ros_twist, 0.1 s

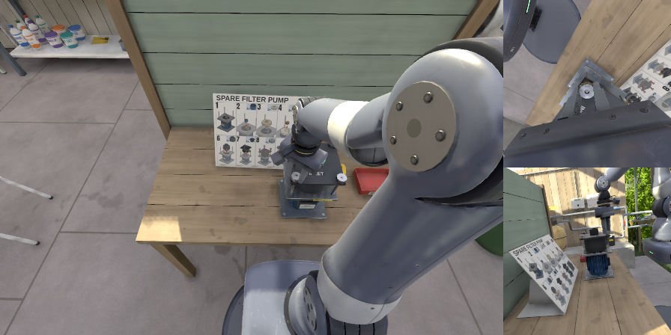R 384 43 257, -1 0 -100, 60 80 -1, 25. Base. Camera 13 156 799, 59 2 -81, 4 -100 0

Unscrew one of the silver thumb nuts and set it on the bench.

twist: {linear: {x: 0.003, y: 0.001, z: 0.001}, angular: {x: 0.08, y: 0.00, z: 1.15}}
gripper: {position: 0.000}
cmd_vel: {linear: {x: 0.000, y: 0.000}, angular: {z: 0.00}}
